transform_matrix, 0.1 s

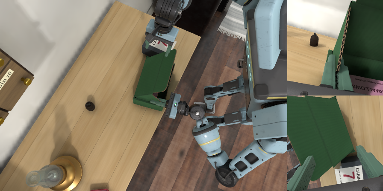R 504 -49 318, 10 19 -98, 94 -35 3, 76. L 504 114 119, 97 -23 -6, -23 -97 0, 3. Base. Camera 535 393 1104, 2 -29 -96, -100 -6 0
right matrix: 0.337 0.936 0.100 0.504 0.918 -0.350 0.187 -0.049 0.210 0.029 -0.977 0.318; gripper: 0.076
left matrix: 0.060 -0.228 0.972 0.504 -0.016 -0.974 -0.227 0.114 0.998 -0.002 -0.062 0.119; gripper: 0.003
base: 0.000 0.000 0.000

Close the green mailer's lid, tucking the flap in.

right matrix: 0.213 0.975 0.058 0.523 0.954 -0.220 0.203 -0.027 0.211 0.013 -0.977 0.289
left matrix: 0.086 -0.227 0.970 0.505 -0.023 -0.974 -0.225 0.114 0.996 -0.003 -0.089 0.114; gripper: 0.000
